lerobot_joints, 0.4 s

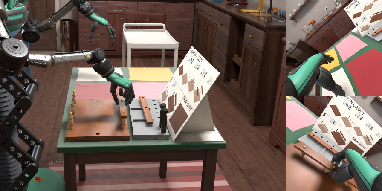R joints 31 51 -50 102 29 -56 47, 488 -226 843, 0 3 -100, 100 2 0, 18, tips 15 31 124, 24 64 125, 5 64 125, -10 43 56, -22 42 51. L joints 7 34 -1 129 28 -91 21, 417 262 992, 1 0 -100, -100 0 -1, 96, tips 15 12 123, 21 -106 124, 4 -106 125, -13 -107 122, -28 -104 102. Torso joints 324. Base. Camera 385 -1682 1406, 12 93 -34, 99 -12 3
{"right_j1.pos": 30.9, "right_j2.pos": 50.9, "right_j3.pos": -49.6, "right_j4.pos": 101.5, "right_j5.pos": 29.1, "right_j6.pos": -56.2, "right_j7.pos": 47.3, "right_grip.pos": 19, "right_thumb_x.pos": 15.3, "right_thumb_y.pos": 30.8, "right_thumb_z.pos": 124.0, "right_index_x.pos": 24.3, "right_index_y.pos": 64.0, "right_index_z.pos": 125.0, "right_middle_x.pos": 5.4, "right_middle_y.pos": 63.8, "right_middle_z.pos": 124.9, "right_ring_x.pos": -10.2, "right_ring_y.pos": 42.6, "right_ring_z.pos": 55.6, "right_little_x.pos": -21.9, "right_little_y.pos": 41.8, "right_little_z.pos": 50.8, "left_j1.pos": 7.1, "left_j2.pos": 33.9, "left_j3.pos": -0.7, "left_j4.pos": 129.1, "left_j5.pos": 28.0, "left_j6.pos": -91.4, "left_j7.pos": 21.2, "left_grip.pos": 100, "left_thumb_x.pos": 15.0, "left_thumb_y.pos": 12.0, "left_thumb_z.pos": 123.1, "left_index_x.pos": 21.1, "left_index_y.pos": -105.7, "left_index_z.pos": 124.2, "left_middle_x.pos": 4.0, "left_middle_y.pos": -106.2, "left_middle_z.pos": 125.3, "left_ring_x.pos": -12.5, "left_ring_y.pos": -106.9, "left_ring_z.pos": 121.5, "left_little_x.pos": -28.1, "left_little_y.pos": -104.4, "left_little_z.pos": 102.2, "t1.pos": 323.8, "forward.pos": 0.0, "left.pos": 0.0, "turn_left.pos": 0.0}

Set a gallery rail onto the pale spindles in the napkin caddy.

{"right_j1.pos": 30.4, "right_j2.pos": 50.6, "right_j3.pos": -49.8, "right_j4.pos": 100.8, "right_j5.pos": 28.5, "right_j6.pos": -55.2, "right_j7.pos": 47.3, "right_grip.pos": 4, "right_thumb_x.pos": 18.3, "right_thumb_y.pos": 56.4, "right_thumb_z.pos": 113.9, "right_index_x.pos": 21.5, "right_index_y.pos": 51.1, "right_index_z.pos": 121.1, "right_middle_x.pos": 5.1, "right_middle_y.pos": 50.4, "right_middle_z.pos": 119.0, "right_ring_x.pos": -10.6, "right_ring_y.pos": 42.1, "right_ring_z.pos": 56.2, "right_little_x.pos": -21.3, "right_little_y.pos": 40.9, "right_little_z.pos": 51.6, "left_j1.pos": 7.3, "left_j2.pos": 33.8, "left_j3.pos": -0.9, "left_j4.pos": 128.9, "left_j5.pos": 27.9, "left_j6.pos": -91.5, "left_j7.pos": 21.2, "left_grip.pos": 100, "left_thumb_x.pos": 15.0, "left_thumb_y.pos": 12.0, "left_thumb_z.pos": 123.1, "left_index_x.pos": 21.1, "left_index_y.pos": -105.7, "left_index_z.pos": 124.2, "left_middle_x.pos": 4.0, "left_middle_y.pos": -106.2, "left_middle_z.pos": 125.3, "left_ring_x.pos": -12.6, "left_ring_y.pos": -106.9, "left_ring_z.pos": 121.5, "left_little_x.pos": -28.1, "left_little_y.pos": -104.4, "left_little_z.pos": 102.2, "t1.pos": 323.7, "forward.pos": 0.0, "left.pos": -0.1, "turn_left.pos": 0.0}
